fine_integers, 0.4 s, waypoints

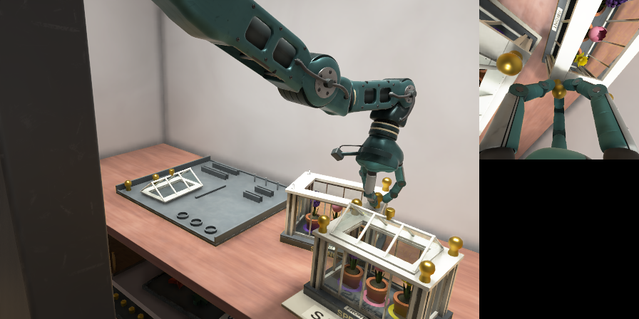R 590 -168 185, 23 0 -97, 97 0 23, 18, tips 0 -17 152, 14 8 152, -16 9 152. Base. Camera -274 -434 573, 74 58 -34, 62 -78 2
58965,-16828,18460,20981,20975,2534,1835,0,-1675,15204,1447,835,15198,-1643,949,15238,0,0,0

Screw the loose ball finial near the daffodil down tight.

58947,-16820,18527,27746,9161,1157,381,0,-974,14902,608,392,14773,-610,309,14715,-2,0,-2
